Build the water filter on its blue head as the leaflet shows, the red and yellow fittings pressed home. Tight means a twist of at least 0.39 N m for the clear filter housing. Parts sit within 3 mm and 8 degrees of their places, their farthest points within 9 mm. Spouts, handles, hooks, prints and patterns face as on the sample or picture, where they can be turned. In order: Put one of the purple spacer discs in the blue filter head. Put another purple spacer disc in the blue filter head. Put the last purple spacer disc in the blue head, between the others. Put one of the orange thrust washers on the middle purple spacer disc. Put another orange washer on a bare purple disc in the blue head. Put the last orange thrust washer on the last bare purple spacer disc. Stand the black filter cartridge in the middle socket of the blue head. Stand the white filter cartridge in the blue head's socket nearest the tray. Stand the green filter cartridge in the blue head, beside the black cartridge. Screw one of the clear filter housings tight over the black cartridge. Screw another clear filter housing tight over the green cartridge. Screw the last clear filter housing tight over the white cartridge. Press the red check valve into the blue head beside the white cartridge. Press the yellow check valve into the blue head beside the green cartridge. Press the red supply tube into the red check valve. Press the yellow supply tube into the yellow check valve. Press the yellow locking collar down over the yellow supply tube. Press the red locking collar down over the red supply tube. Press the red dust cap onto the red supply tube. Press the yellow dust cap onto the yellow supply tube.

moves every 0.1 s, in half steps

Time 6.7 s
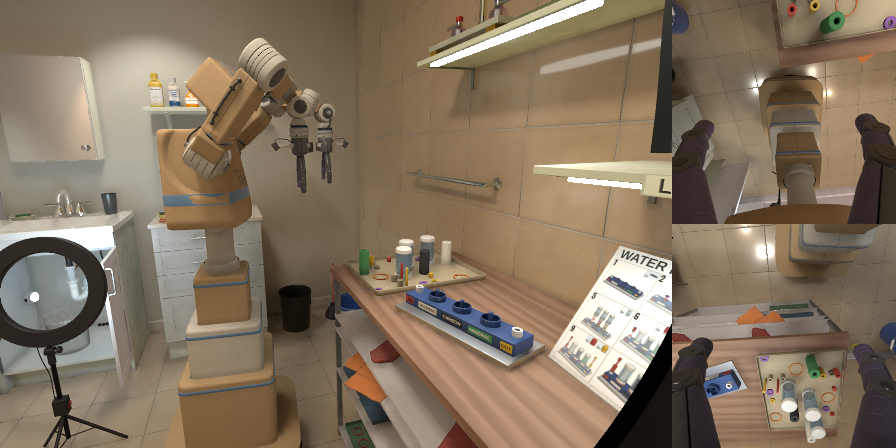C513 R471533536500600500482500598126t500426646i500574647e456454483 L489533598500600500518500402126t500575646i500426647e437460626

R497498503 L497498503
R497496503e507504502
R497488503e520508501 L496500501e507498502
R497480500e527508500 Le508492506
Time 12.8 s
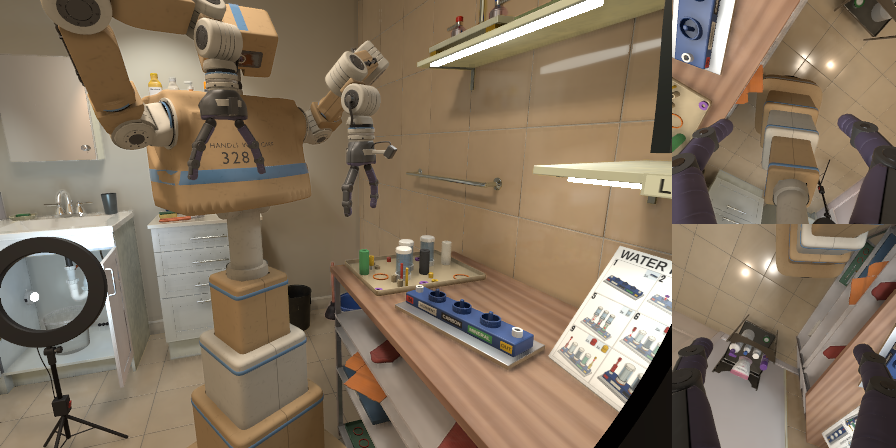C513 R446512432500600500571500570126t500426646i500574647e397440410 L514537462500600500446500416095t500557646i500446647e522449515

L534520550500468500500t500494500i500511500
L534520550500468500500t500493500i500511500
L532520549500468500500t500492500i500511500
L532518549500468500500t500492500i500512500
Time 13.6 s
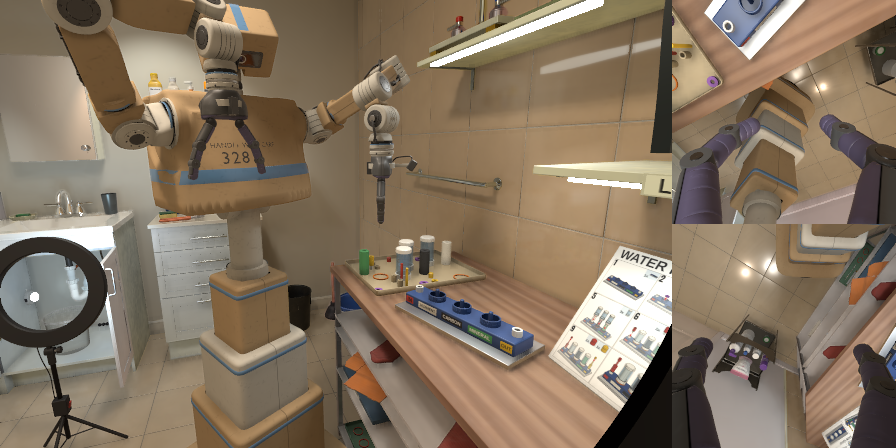C513 R446512432500600500571500570126t500426646i500574647e397440410 L528546481500600500489500401052t500540646i500472647e539455530

L531520550500468500500t500488500i500506500
L532520552500468500500t500488500i500506500
L532518549500468500500t500487500
L532518549500468500500t500496499i500507498e519512539
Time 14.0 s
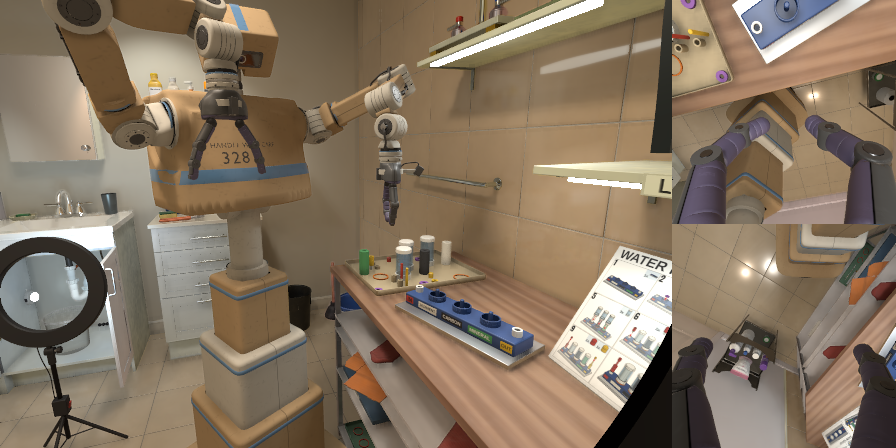C513 R446512432500600500571500570126t500426646i500574647e397440410 L535551491500600500511500401029t500526647i500480647e545459540

L532520549502468499500t500487496i500521492
L532518549502470499500t500495498i500506498
L532520549500470500500t500488497i500513495
L532520549500468500500t500502502i500489504
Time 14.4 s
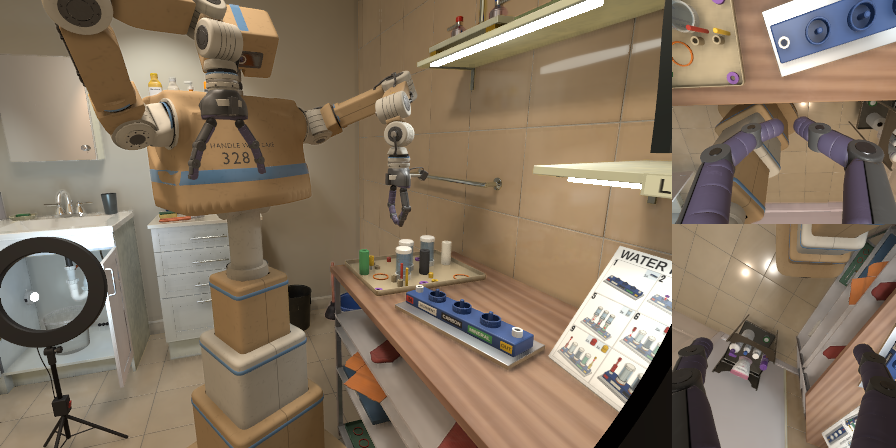C513 R446512432500600500571500570126t500426646i500574647e397440410 L542555500500600500533500406007t500516644i500492643e548462549

L531520547500468500500
L531518547500470497500
L531520547502470499500
L531520547500468500500
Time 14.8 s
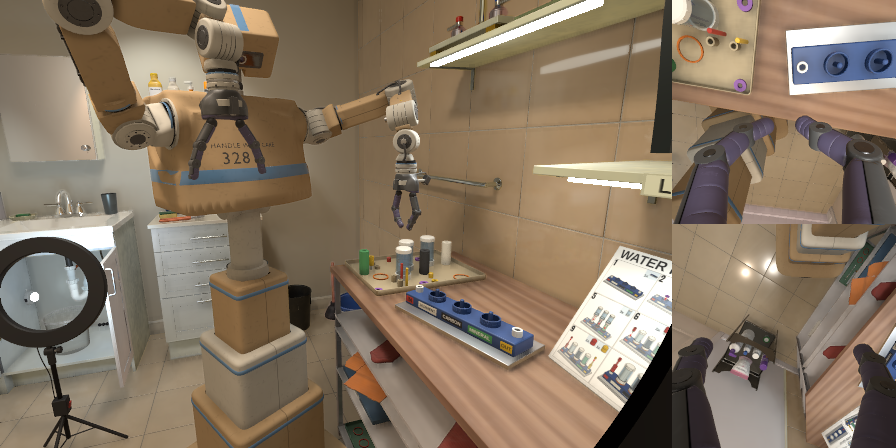C513 R446512432500600500571500570126t500426646i500574647e397440410 L549560510500600500553500415019t500519646i500483646e551466558

L531520547500468500500
L531520547499468498500
L530520546500468500500
L530518546500470500500
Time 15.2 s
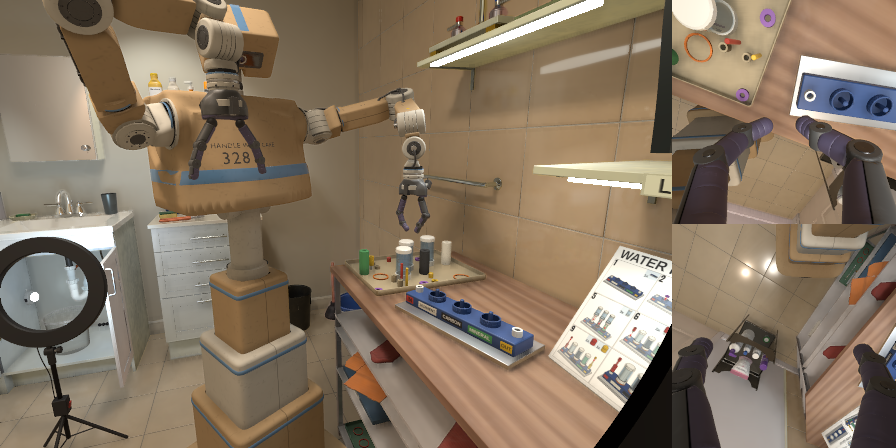C513 R447512432500600500571500570126t500426646i500574647e397440410 L556565520499600499571500430020t500519646i500482646e552471568

L531518547502470499500
L531520547502468499500
L531522547502468499500
L528520544499470498500
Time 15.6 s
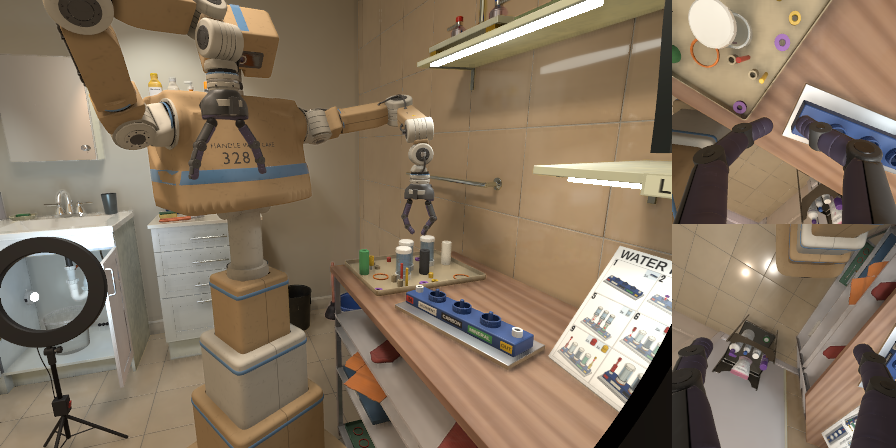C513 R447512432500600500571500570126t500426646i500574647e397440410 L563569529499600500585501447020t500519646i500482647e552475576

L530522546499468498500
L530522546500468500500
L528522544502470499500e497530524
L527524543502472499500
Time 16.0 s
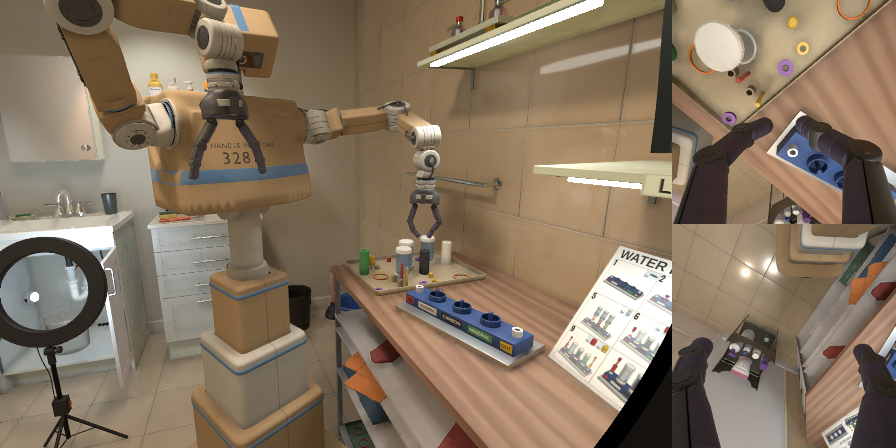C513 R447512432500600500571500570126t500426646i500574647e397441410 L569575538499600500594500467020t500519646i500482647e551479582

L524526540502474499500
L517522525499482498500
L506520513499490498500
L501510504
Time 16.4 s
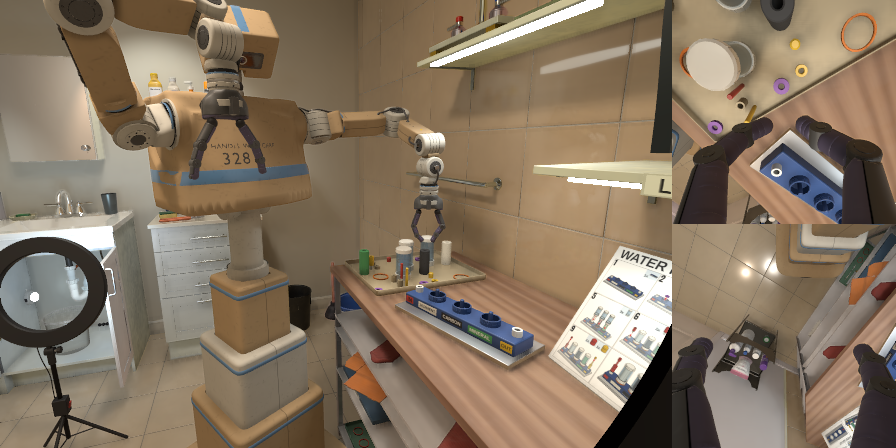C513 R447512432500600500571500570126t500426646i500574647e397441410 L574580544500600499598500480020t500519646i500482647e551483585

L498502501502498499500
hold
hold
hold
hold
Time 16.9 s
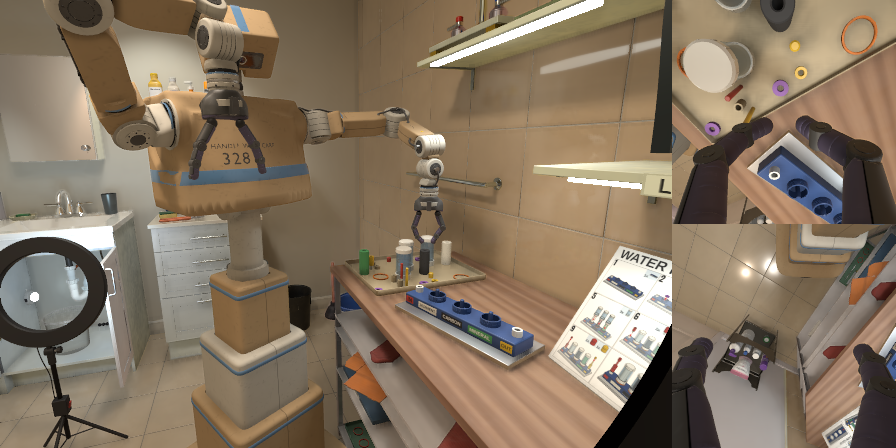C513 R447512432500600500571500570126t500426646i500574647e397441410 L574581544500600500598500481020t500519646i500482647e551483585

L494494500
L493494498
L494494500
hold
hold
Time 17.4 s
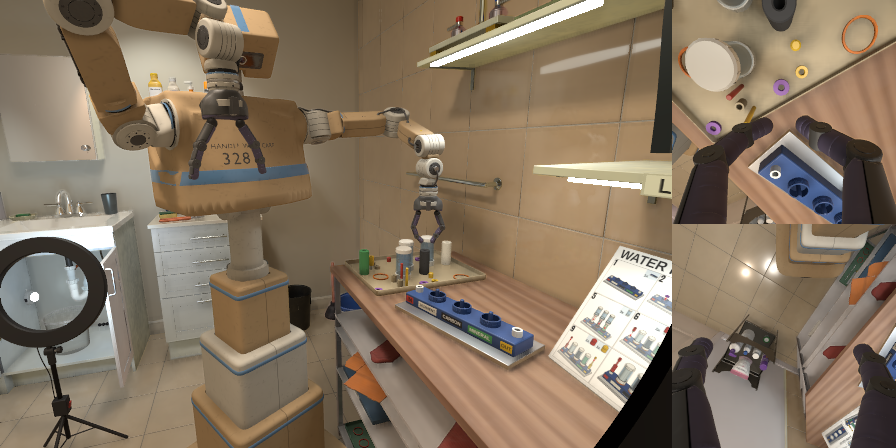C513 R447512432500600500571500570126t500426646i500574647e397441410 L573580544500600500598500481020t500519646i500482647e551483585

L498498510500498500500
L501498526500496500500
L504500550500492500500
L507502574500486500500
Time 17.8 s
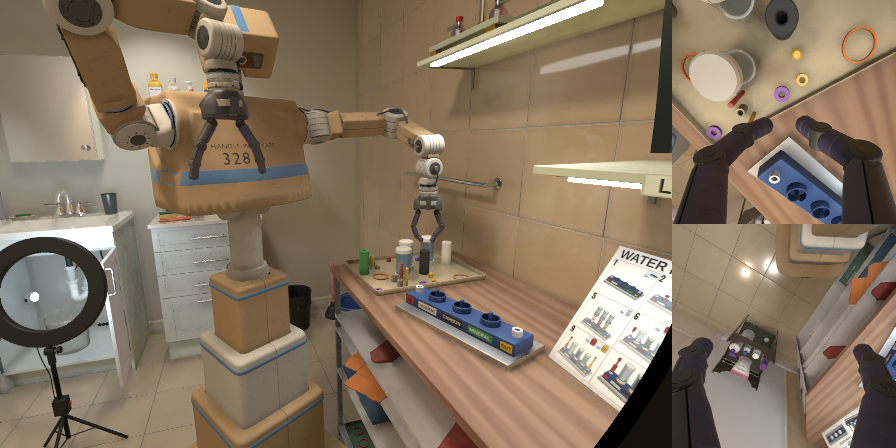C513 R447512432500600500571500570126t500426646i500574647e397441410 L574581549500600500599500484020t500519646i500482647e549484589

L508502591500484500500
L511502600500482500500
L510504603500482500500
L510504606500480500500
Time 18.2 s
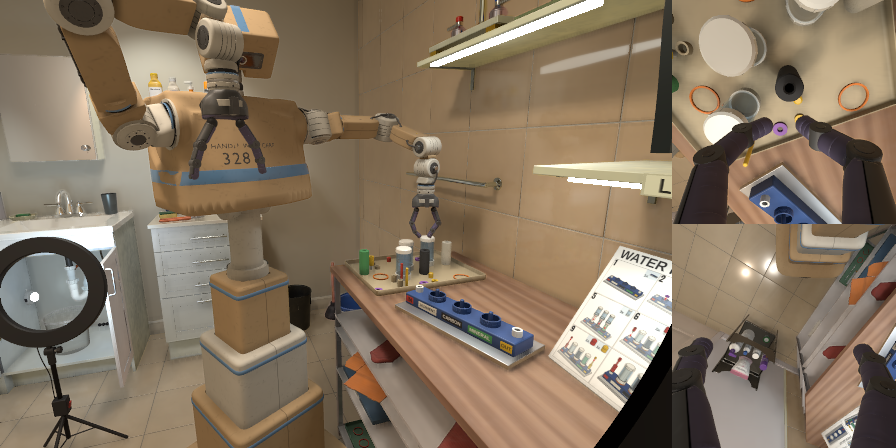C513 R447512432500600500571500570126t500426646i500574647e397441410 L577582569500600499600500496020t500519646i500482647e543487603

L512504604502482499500
L512504604502482499500
L511504607502480499500
L510504603502480499500
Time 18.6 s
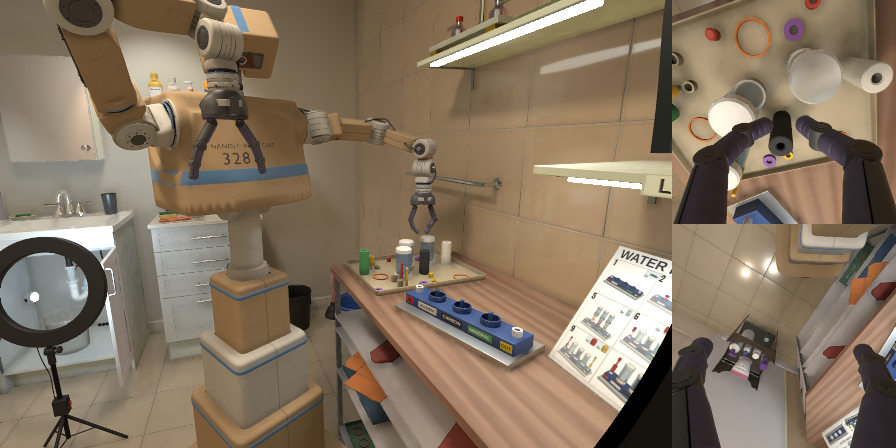C513 R447512432500600500571500570126t500426646i500574647e397441410 L580584590500600499600500509020t500519646i500482647e536490611

L511512600502482499500
L510526587502484499500
L507552563502486499500
L503576537502490499500
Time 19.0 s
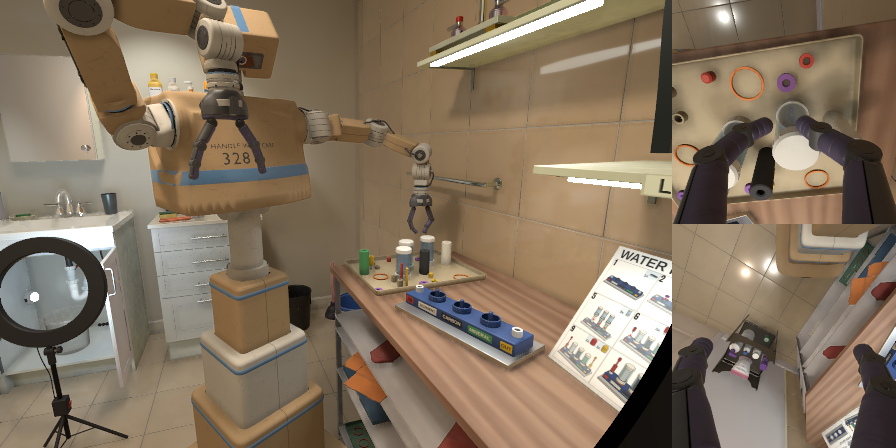C513 R446512432500600500571500570126t500426646i500574647e397441410 L582590608500600499598501521020t500519646i500482647e536491612

L500584516
L497580503e526536456
L494562500
L492546499
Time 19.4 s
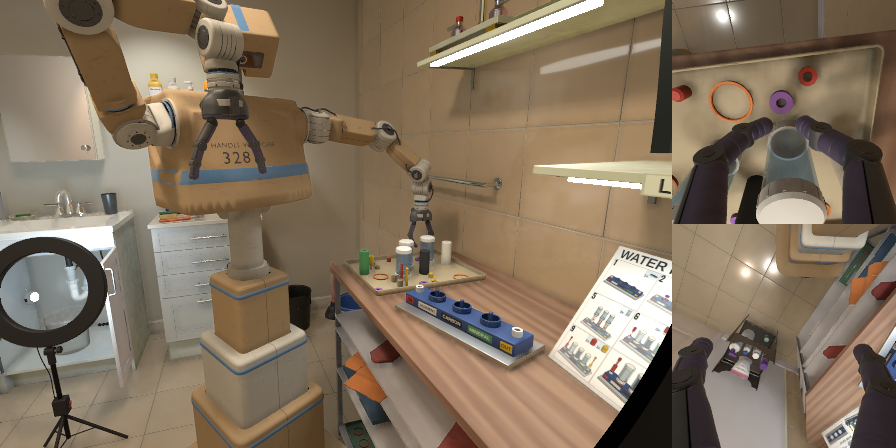C513 R447512432500600500571500570126t500426646i500574647e397440409 L583603610500600500597500523020t500519646i500482647e541496604

L492524499
L496502498
hold
hold
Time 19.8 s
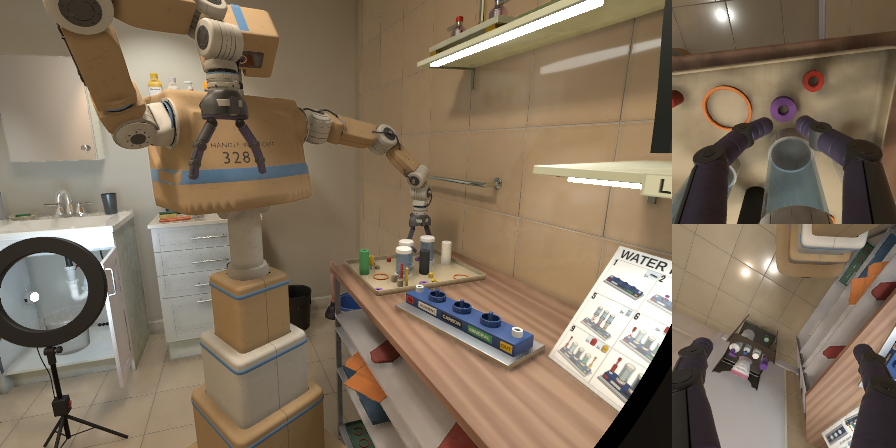C513 R447512432500600500571500570126t500426646i500574647e397440409 L582609610500600500597500523020t500519646i500482647e541498603

L496504498
L496514498
L496524498
L497526500
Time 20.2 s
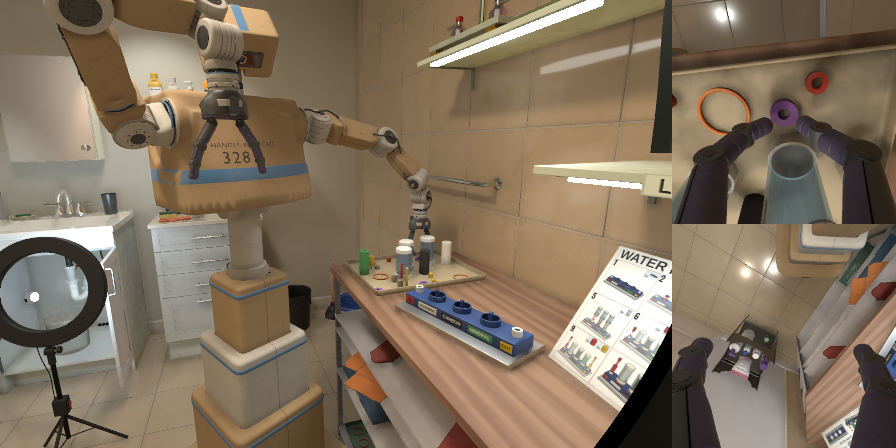C513 R447512432500600500571500570126t500426646i500574647e397440409 L582613610500600500597500523020t500519646i500482647e542501601

L496522501
L494514500500500500500
L497506500
hold
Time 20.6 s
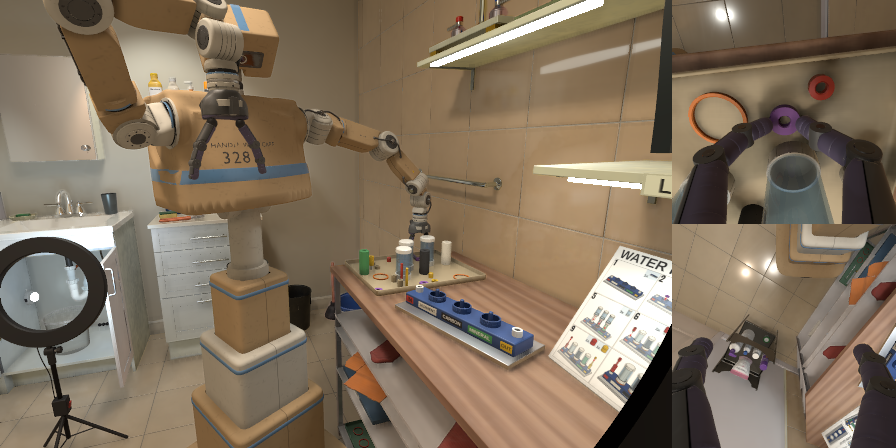C513 R446512432500600500571500570126t500426646i500574647e397440409 L582616610500600500597500523020t500519646i500482647e542504599

hold
Lt500495500i500505500
hold
hold
Lt500495500i500506500
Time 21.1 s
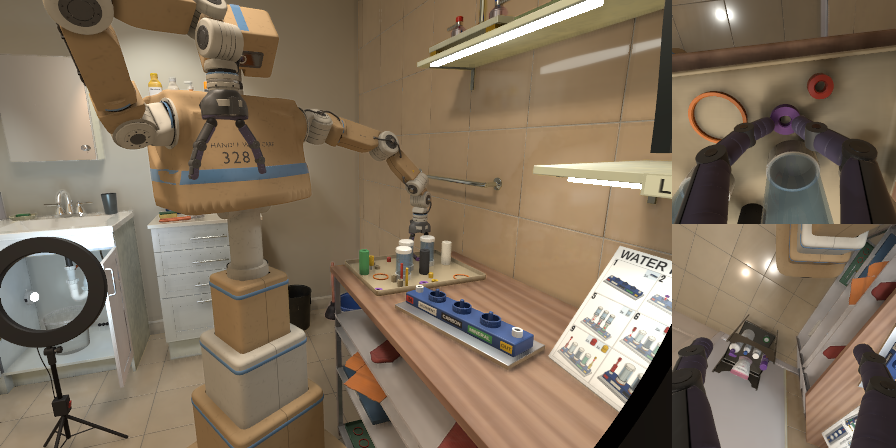C513 R446512432500600500571500570126t500426646i500574647e397440410 L582616610500600500597500523015t500515646i500484647e543504599

Lt500501500i500506500
Li500507499
Li500508499
Lt500499500i500508499
L498500501t500499500
Lt500499500i500508499
Li500509498
hold
Lt500497499i500506498
